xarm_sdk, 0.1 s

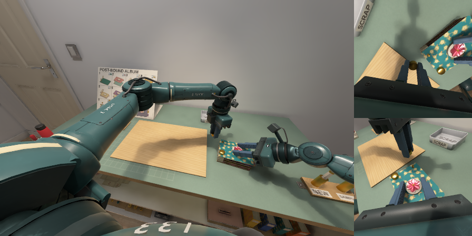R 514 -26 58, 20 80 -56, 97 -23 1, 40. L 542 86 71, -1 0 -100, -70 -71 0, 21. Base. Head 29 36. Camera 106 42 453, 71 39 -59, 49 -87 0
right.set_servo_cartesian([513.5, -26.3, 57.8, 179.0, -55.7, 77.3])
right.set_gripper_position(311)
left.set_servo_cartesian([541.6, 86.4, 71.4, 179.8, 0.3, -44.8])
left.set_gripper_position(160)
base.move(0.0, 0.0, 0.0)
head.move(29.1, 36.0)

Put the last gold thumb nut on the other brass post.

right.set_servo_cartesian([513.7, -26.0, 57.8, 179.4, -55.7, 77.0])
right.set_gripper_position(235)
left.set_servo_cartesian([538.6, 74.9, 71.4, 179.7, 0.3, -25.5])
left.set_gripper_position(0)
base.move(-0.2, 0.2, 0.0)
